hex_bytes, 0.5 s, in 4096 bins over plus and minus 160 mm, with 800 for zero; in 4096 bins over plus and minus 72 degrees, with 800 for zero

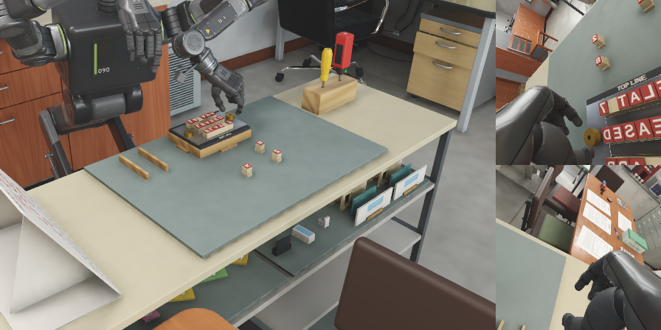R -195 471 1191, 0 100 0, 54 0 -84, 21, tips 15 22 124, 15 72 126, 6 43 74, -10 40 66, -22 39 60. L -18 713 1465, 12 94 31, -93 0 37, 17, tips 16 -24 124, 15 -70 125, 7 -43 74, -10 -41 66, -21 -39 59. Base. Camera 793, 2 52 85, 100 -4 0

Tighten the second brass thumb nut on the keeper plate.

800802801800800800C628008008008008008008008008008008008008008008008318038907B97F4739D1F800800800800800800800800800800800800800800800800800800
